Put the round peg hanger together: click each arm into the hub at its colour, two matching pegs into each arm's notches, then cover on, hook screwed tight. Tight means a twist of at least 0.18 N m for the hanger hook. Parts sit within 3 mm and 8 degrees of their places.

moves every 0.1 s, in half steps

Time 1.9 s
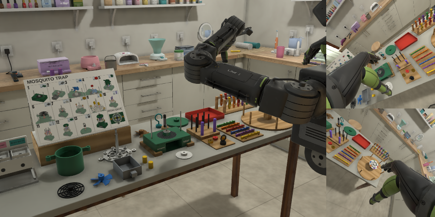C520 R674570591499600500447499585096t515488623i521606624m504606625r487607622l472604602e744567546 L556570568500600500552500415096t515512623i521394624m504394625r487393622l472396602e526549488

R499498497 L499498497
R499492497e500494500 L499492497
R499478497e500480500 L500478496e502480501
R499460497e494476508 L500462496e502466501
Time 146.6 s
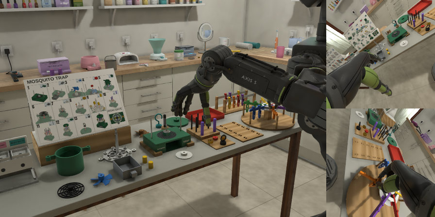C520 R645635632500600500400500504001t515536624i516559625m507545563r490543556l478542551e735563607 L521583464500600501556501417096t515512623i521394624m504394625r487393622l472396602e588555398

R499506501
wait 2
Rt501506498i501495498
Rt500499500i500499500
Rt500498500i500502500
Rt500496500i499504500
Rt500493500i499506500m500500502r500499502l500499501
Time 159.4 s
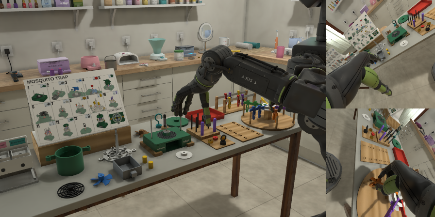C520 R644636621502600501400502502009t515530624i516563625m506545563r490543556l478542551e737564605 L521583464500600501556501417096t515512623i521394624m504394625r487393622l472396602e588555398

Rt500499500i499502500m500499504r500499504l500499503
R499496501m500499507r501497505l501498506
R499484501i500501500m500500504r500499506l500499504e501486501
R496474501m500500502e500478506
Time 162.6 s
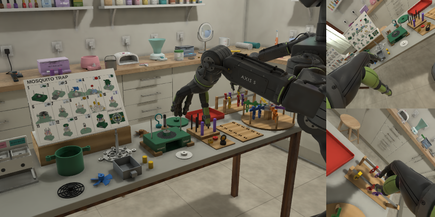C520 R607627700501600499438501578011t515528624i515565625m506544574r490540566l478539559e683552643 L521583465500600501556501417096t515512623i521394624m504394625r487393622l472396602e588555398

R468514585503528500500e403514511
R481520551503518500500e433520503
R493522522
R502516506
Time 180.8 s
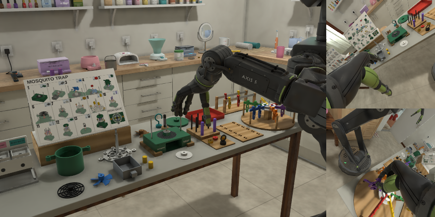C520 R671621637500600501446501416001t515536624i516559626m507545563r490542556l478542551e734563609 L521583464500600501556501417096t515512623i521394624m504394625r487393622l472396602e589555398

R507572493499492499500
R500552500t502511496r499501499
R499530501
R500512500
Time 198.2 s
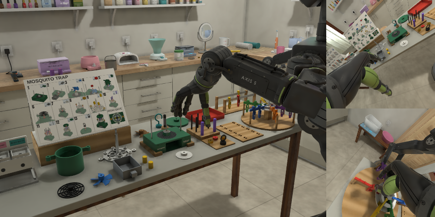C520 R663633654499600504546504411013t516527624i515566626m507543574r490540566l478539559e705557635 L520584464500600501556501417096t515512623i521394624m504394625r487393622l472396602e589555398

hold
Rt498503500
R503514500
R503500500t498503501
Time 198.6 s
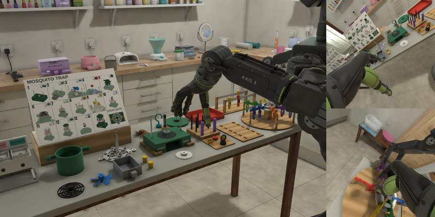C520 R663633654499600504546504411013t516527624i515566626m507543574r490540566l478539559e705557635 L521584464500600501556501417096t515512623i521394624m504394625r487393622l472396602e589555398

R499488501495504497500
R493476507496514498500t499504500
R479472516497534500500t501500500
R464478526500560500500t501498499
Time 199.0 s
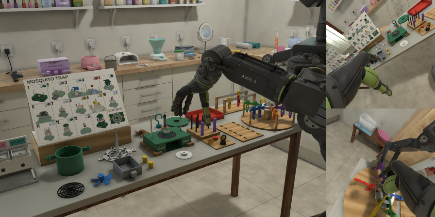C520 R661629656500600501535501406009t514531625i515566626m507543574r490540566l478539559e704557636 L521583465500600501556501417096t515512623i521394624m504394625r487393622l472396602e588555398

R451488538500584500500
R443496548500600500500e484498509
R439498552501606501500e491496505
R437498553501610501500e501498499
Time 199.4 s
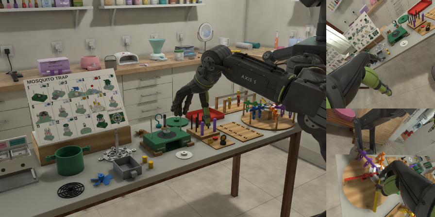C520 R650627665501600501466501406011t515528624i515566626m507543574r490540566l478539559e701556637 L521583465500600501556501417096t515512623i521394624m504394625r487393622l472396602e589555398

R439498552501610501500e512500495
R440498550501612501500e522498491
R440500550503610500500e525496489
R442500549503608500500
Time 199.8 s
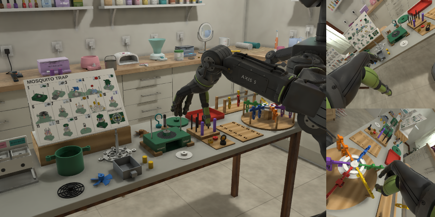C520 R637627677502600500408502461011t515528624i515566626m507543574r490540566l478539559e703556636 L521583465500600501556501417096t515512623i521394624m504394625r487393622l472396602e588555398

R444498545503598503500
R451498538503584503500
R459498532504574502500
R462498529503570500500
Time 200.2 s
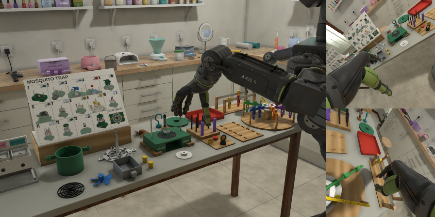C520 R626627685501600499403501525011t515528624i515566626m507543574r490540566l478539559e704556636 L521583465500600501556501417096t515512623i521394624m504394625r487393622l472396602e588555398

R462500529503566500500
R462500529503562500500
R463500528503562500500e465492518
R464506529503562500500
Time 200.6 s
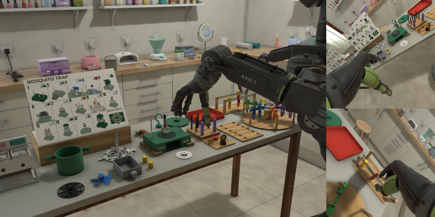C520 R618628692500600499426501567011t515528624i515566626m507543574r490540566l478539559e698556638 L521583465500600501556501417096t515512623i521394624m504394625r487393622l472396602e588555398

R464510529506560500500
R476520518503542500500
R490522509503522500500
R500516503
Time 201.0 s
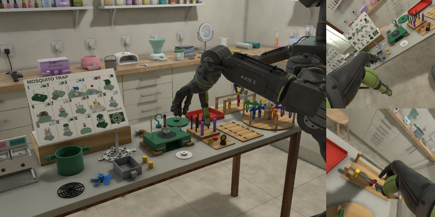C520 R613631696499600500450500587011t515528624i515566626m507543574r490540566l478539559e689556641 L520583465500600501556501417096t515512623i521394624m504394625r487393622l472396602e588555398

R501506499
hold
hold
hold
R499508499499500499500
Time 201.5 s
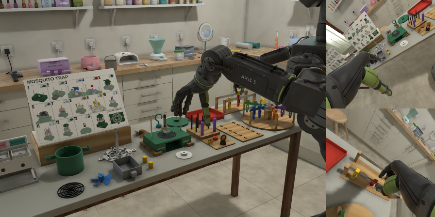C520 R613632696500600501450499587011t515528624i515566626m507543574r490540566l478539559e689557641 L521583465500600501556501417096t515512623i521394624m504394625r487393622l472396602e589555398

R497518500
R497524500
R499522499
R500514500
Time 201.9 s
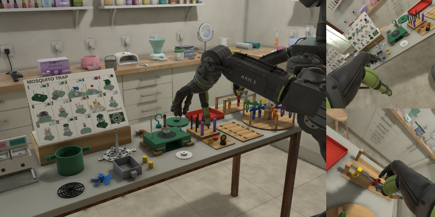C520 R612637696500600500450500587011t515528624i515566626m507543574r490540566l478539559e687558642 L520583465500600501556501417096t515512623i521394624m504394625r487393622l472396602e589555398

hold
R501498499
Rt500504501i500493500
hold
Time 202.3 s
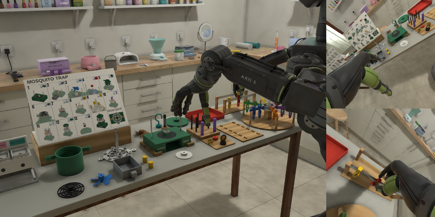C520 R612638696500600500450500587010t515529624i515564626m507543574r490540566l478539559e686558642 L521583465500600501556501417096t515512623i521394624m504394625r487393622l472396602e589555398

Rt500504500i501493499
Rt500506500i501492500
Rt500506500i500498500
Rt500503500i500499499
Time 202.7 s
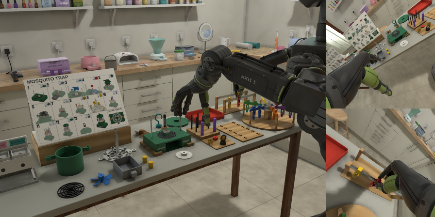C520 R612638696500600500450500587002t515534625i515559627m507543574r490540566l478539559e686558642 L520583465500600501556501417096t515512623i521394624m504394625r487393622l472396602e589555398

Rt500504498i501491497m500500499
Rt501508497i502487495m500500497r500501498l501501498
Rt501512496i503484495r500500497
Rm500500497l501501497
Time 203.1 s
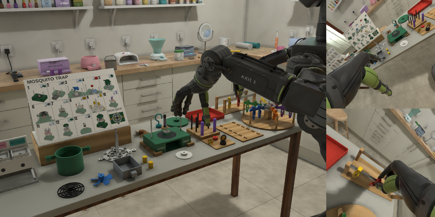C520 R612638696500600500450500587001t515534624i516557626m507543572r490541564l479539558e686558642 L520583465500600501556501417096t515512623i521394624m504394625r487393622l472396602e589555398

Rm500500497r500500497
Rm500500497r500500497l500500498
Rm500500497l500500498
R500496497m500500497r500500497l500500498
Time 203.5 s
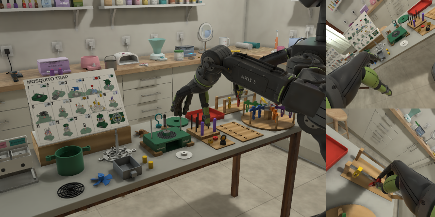C520 R612638696500600500450500587001t515535624i517557627m507543568r491540561l479540555e686558642 L520583465500600501556501417096t515512623i521394624m504394625r487393622l472396602e588555398

R500484497
R501466499m500500497r499501497l500501498
R501436499
R501410499500498500500
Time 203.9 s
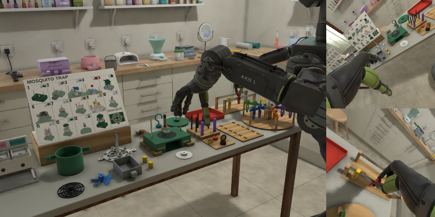C520 R612631696500600500450500587001t515534624i517557627m507543565r490541558l479541553e689557641 L520583465500600501556501417096t515512623i521394624m504394625r487393622l472396602e588555398

R507406496500488500500t502511496m500501498r500501499l500501498
R516420491499474501500
R529444485497454500500
R542464478499436499500i501487495m500501499r500501499
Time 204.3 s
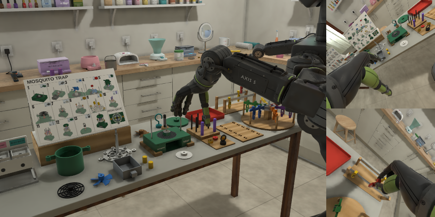C520 R615614694501600500435501576002t515534624i517556626m507544563r490542557l478542551e697553639 L520583465500600501556501417096t515512623i521394624m504394625r487393622l472396602e588555398

R547478477500428500500
R548490476499426501500
R548496476497426500500
R547498474499422501500
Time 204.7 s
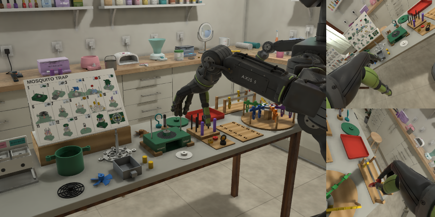C520 R626611689501600500405501531002t515533624i516556626m507545563r490542556l478542551e706554635 L521583465500600501556501417096t515512623i521394624m504394625r487393622l472396602e588555398

R551500473499416501500
R557500471499410501500
R561500467497402500500
R566498466497394500500e466494516 Le499500499
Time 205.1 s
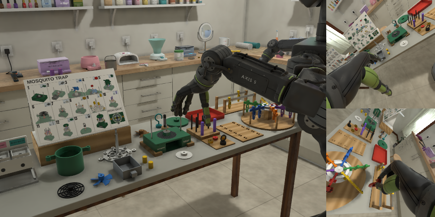C520 R638611683500600501406500466002t515533624i516556626m507545563r490542556l478542551e705555636 L521583465500600501556501417096t515512623i521394624m504394625r487393622l472396602e588555398

R567500464499392499500e465494518
R567500464499392499500e468498515
R569502463497392497500e477502513
R572498463497390497500e488500508
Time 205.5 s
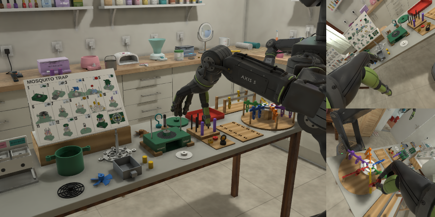C520 R652611675499600501459500409002t515533624i516556626m507545563r490542556l478542551e699554638 L521583465500600500556501417096t515512623i521394624m504394625r487393622l472396602e588555398

R572502463499390496500e501500499
R569512466499396496500e517500495
R557530471499412496500e520504493
R544548477499432496500e516506494
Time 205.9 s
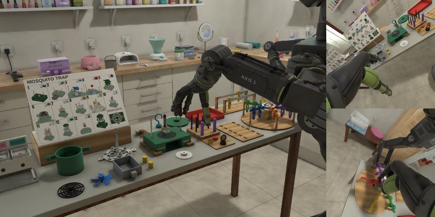C520 R666614668499600501532501405002t515533624i516556626m507545563r490542556l478542551e703554636 L521583465500600501556501417096t515512623i521394624m504394625r487393622l472396602e588556398

R526566487499462496500
R510572496499486499500
R503562500500496500500
R500540500
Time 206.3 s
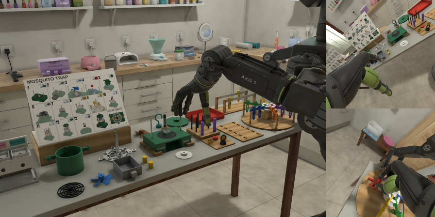C520 R670628666500600500549500413002t515533624i516556626m507545563r490542556l478542551e702556637 L521583465500600501556501417096t515512623i521394624m504394625r487393622l472396602e588556398

R500520500
hold
hold
hold
hold
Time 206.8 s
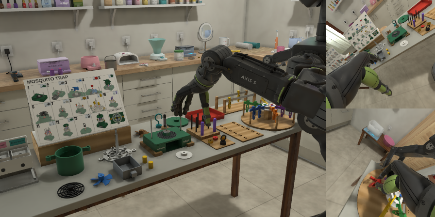C520 R670631666500600500549500413002t515533624i516556626m507545563r490542556l478542551e701557637 L521583465500600501556501417096t515512623i521394624m504394625r487393622l472396602e588556398

R500498494500502500500
R503500489497502500500
R505504488496504501500
R506510489
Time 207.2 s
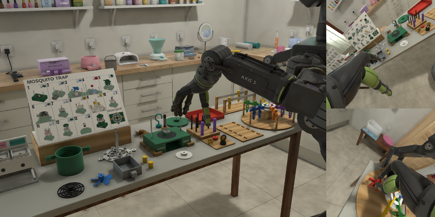C520 R670632665500600499547499412002t515533624i516556626m507545563r490542556l478542551e702557637 L521583465500600501556501417096t515512623i521394624m504394625r487393622l472396602e588556398

R505514493499502501500
R500516497
R497514500
R500512500
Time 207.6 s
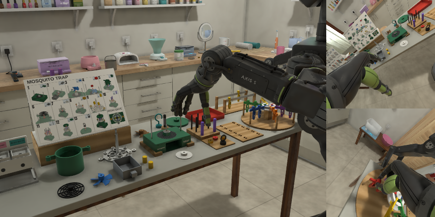C520 R670635664499600498546499411002t515533624i516556626m507545563r490542556l478542551e702557637 L521583465500600501556501417096t515512623i521394624m504394625r487393622l472396602e588556398

R500506500
hold
hold
Rt502509498i502491497
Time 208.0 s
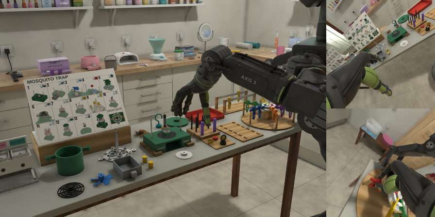C520 R671636664499600498546499411002t515533624i516556626m507545563r490542556l478542551e701557637 L521583465500600501556501417096t515512623i521394624m504394625r487393622l472396602e588556398

Rt501503499i501497499
Rt500499500i500501500
Rt499497500i499503500
Rt500495500i499504500
